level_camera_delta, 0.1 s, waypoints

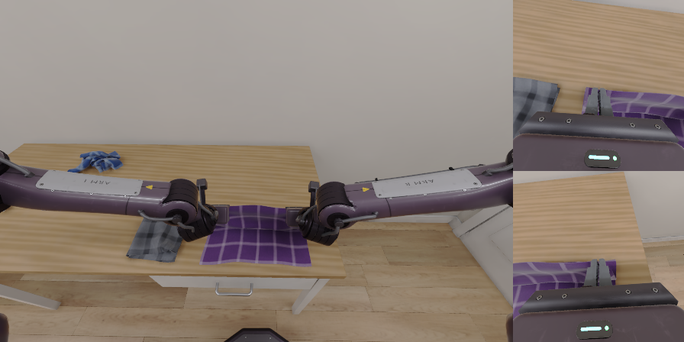R 140 544 356, 0 73 69, 100 0 -1, 3. L -134 544 364, 0 73 68, 100 0 -1, 3. Base. Head 0 45. Camera 1477, 0 71 70, 100 0 0

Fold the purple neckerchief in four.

R500506489506500499501 L500507488506500500501 B500500500 E500500
